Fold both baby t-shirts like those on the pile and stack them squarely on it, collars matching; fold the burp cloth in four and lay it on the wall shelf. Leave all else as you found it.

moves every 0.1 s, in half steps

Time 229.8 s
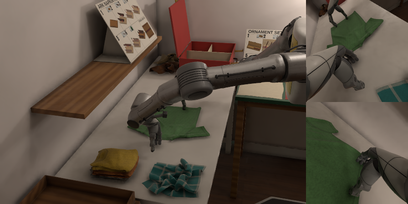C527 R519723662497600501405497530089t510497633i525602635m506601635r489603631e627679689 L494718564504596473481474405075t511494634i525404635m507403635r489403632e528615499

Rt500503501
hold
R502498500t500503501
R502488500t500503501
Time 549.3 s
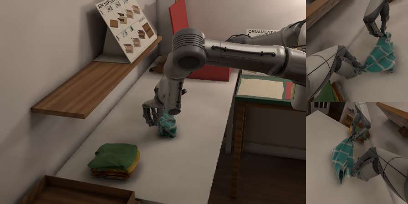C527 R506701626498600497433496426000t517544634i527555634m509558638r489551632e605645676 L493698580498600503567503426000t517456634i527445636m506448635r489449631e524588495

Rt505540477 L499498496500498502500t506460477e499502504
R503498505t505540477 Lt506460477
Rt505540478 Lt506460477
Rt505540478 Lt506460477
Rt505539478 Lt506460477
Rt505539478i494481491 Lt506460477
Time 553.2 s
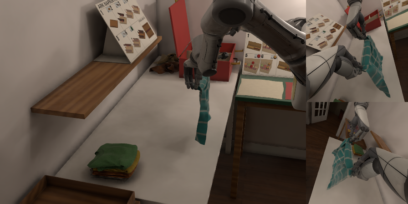C527 R550649611495600497429494430000t518546634i526557634m507555637r489551631e625621695 L536649567498600506523506403000t517456634i527444636m506448635r489449631e548548469

R511494495t505539477 Lt506460477e503500496
Rt505539477 L502498498t506460477
Rt505539477 Lt506460477
Rt505539477 Lt506460477
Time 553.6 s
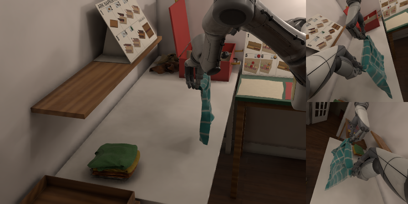C527 R550649610496600497429495430000t518546634i526557634m507555637r489551632e626620696 L537649567499600505522505402000t517456634i527444636m506448635r489449631e549548468

Rt505539477 Lt506460477
Rt505539477 Lt506460477
Rt505539477 Lt506460477
Rt505539477 Lt506460477
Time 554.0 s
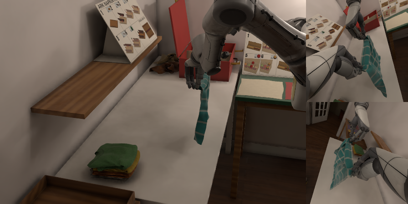C527 R551649610496600497429495430000t518546634i526557634m507555637r489551631e626620696 L537649567499600505522505403000t517456634i527444636m506448635r489449631e549548468

Rt505539477 Lt506460477
Rt505539477 Lt506460477
Rt505539477 Lt506460477
Rt505539477 Lt506460477
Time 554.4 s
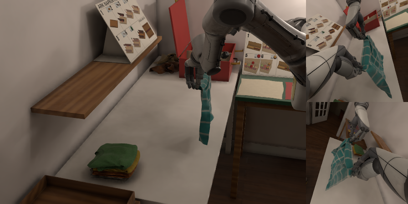C527 R551649610496600497429495430000t518546634i526557634m507555637r489551632e626620696 L537649567499600505522505403000t517456634i527444636m506448635r489449631e549548468

Rt505539477 Lt506460477
Rt505539477 Lt506460477
Rt505539477 Lt506460477
Rt505539477 Lt506460477
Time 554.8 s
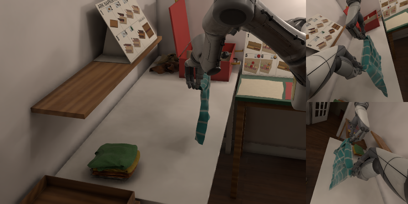C527 R551649610496600497429495430000t518546634i526557634m507555637r489551632e626620696 L537649567499600505522505403000t517456634i527444636m506448635r489449631e549548468

Rt505539477 Lt506460477
Rt505539477 Lt506460477
Rt505539477 Lt506460477
Rt505539477 Lt506460477
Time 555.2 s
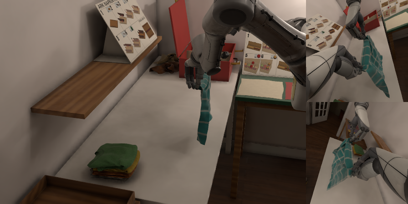C527 R551649610496600497429495430000t518546634i526557634m507555637r489551632e626620696 L537649567499600505522505403000t517456634i527444636m506448635r489449631e549548468

Rt505539477 Lt506460477
Rt505539477 Lt506460477
Rt505539477 Lt506460477
Rt505539477 Lt506460477
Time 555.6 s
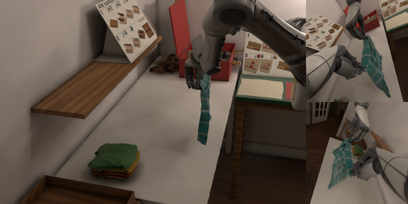C527 R551649610496600497429495430000t518546634i526557634m507555637r489551632e626620696 L537649567499600505522505403000t517456634i527444636m506448635r489449631e549548468

Rt505539477 Lt506460477
Rt505539477 Lt506460477
Rt505539477 Lt506460477
Rt505539477 Lt506460477
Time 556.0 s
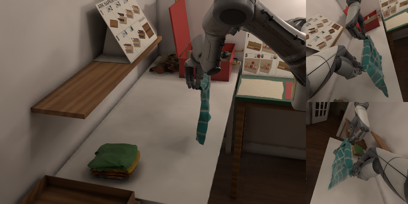C527 R551649610496600497429495430000t518546634i526557634m507555637r489551632e626620696 L537649567499600505522505403000t517456634i527444636m506448635r489449631e549548468

Rt505539477 Lt506460477
Rt505539477 Lt506460477
Rt505539477 Lt506460477
Rt505539477 Lt506460477
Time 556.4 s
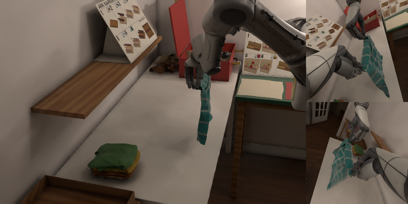C527 R551649610496600497429495430000t518546634i526557634m507555637r489551632e626620696 L537649567499600505522505403000t517456634i527444636m506448635r489449631e549548468

Rt505539477 Lt506460477
Rt505539477 Lt506460477
Rt505539477 Lt506460477
Rt505539477 Lt506460477
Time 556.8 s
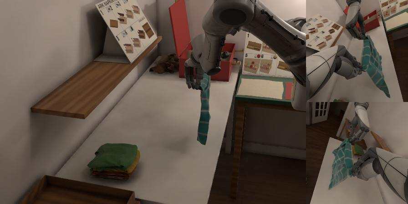C527 R551649610496600497429495430000t518546634i526557634m507555637r489551631e626620696 L537649567499600505522505403000t517456634i527444636m506448635r489449631e549548468

Rt505539477 Lt506460477
Rt505539477 Lt506460477
R504498499500498500500t505539477 L505498497t506460477
R513500496500494500500t505539477 L513500494500506500500t506460477
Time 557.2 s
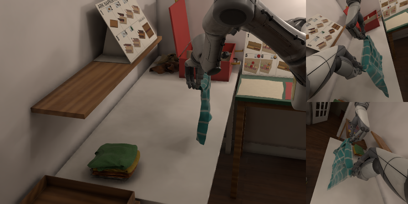C527 R551649610496600496430495429000t518546634i526557635m507555637r489551632e626620696 L537649567499600505521505402000t517456634i527444636m506448635r489449631e549548468

R525504492500490500500t505539477 L525504492500510500500t506460477
R534516489500486500500t505539477 L534516489500514500500t506460477
R536528489500486500500t505539477 L534530489500514500500t506460477
R523544493t505539478 L522544491t506460477
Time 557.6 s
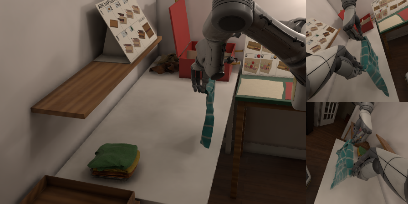C527 R557653608496600496436495423000t518546634i526557635m507555637r489551631e628622697 L543653565499600505512505401000t517456634i527444636m506448635r489449631e547552466

R504552499t505539478 L507552497t506460477
R483548506500502498500t505539478 L481548505500498498500t506460477
R466540511500504500500t505539478 L464540511500494500500t506460477e467540516
R456532514500504500500t505539478 L456532514502490500500t506460477e473534520
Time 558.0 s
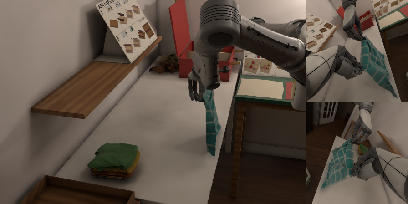C527 R553662609497600496435495424000t518546634i526557635m507555637r489551632e629628696 L540662566500600504514504401000t517456634i527444636m506448635r489449631e540562467

R455532516t505539478 L456530514502490500500t506460477e475534519
R458532514t505539478 L456532514500490500500t506460477e473538516
R458536514t505539478 L456536514500488500500t506460477e473542518
R460538512t505539478 L458538512502488502500t506460477
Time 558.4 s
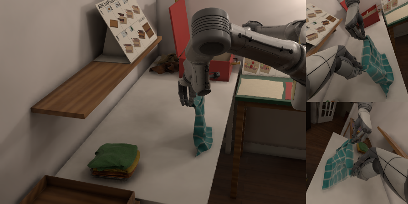C527 R543671613497600496435495424000t518546634i526557635m507555637r489551632e625632693 L529670569500600505523505403000t517456634i527444636m506448635r489449631e535568471

R460538512t505539478 L458540512502488502500t506460477
R462538513500498502500t505539478 L460538512500488502500t506460477
R462538513t505539478 L460538512500488500500t506460477
R462540513500498502500t505539478 L460538514502488500500t506460477
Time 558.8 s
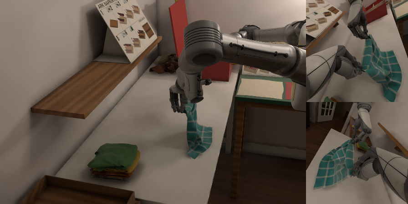C527 R534679615497600496436495424000t518546634i526557635m507555637r489551632e622637690 L521679572499600504530504405000t517456634i527445636m506448635r489449631e531577474

R460538512500498502500t505539478 L458540512502488502500t506460477
R460538512502496500500t505539478 L460540512500488502500t506460477
R462538513502496500500t505539478 L460538512500490502500t506460477
R462538513500496502500t505539478 L460538512500490500500t506460477
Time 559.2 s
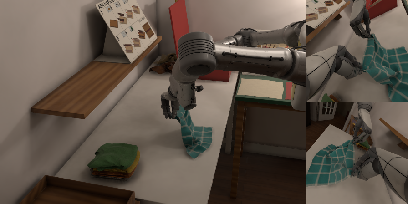C527 R525687618497600496438495422000t518546634i526557635m507555637r489551631e617640686 L512687574498600504537504407000t517456634i527445636m506448635r489449631e527585477

R462538515500494502500t505539478 L460538512502490500500t506460477
R460538514500494502500t505539478 L460538512502490502500t506460477
R460536512500494500500t505539478 L460538512502490502500t506460477
R462538513502492500500t505539478 L460538512500490502500t506460477e488538527
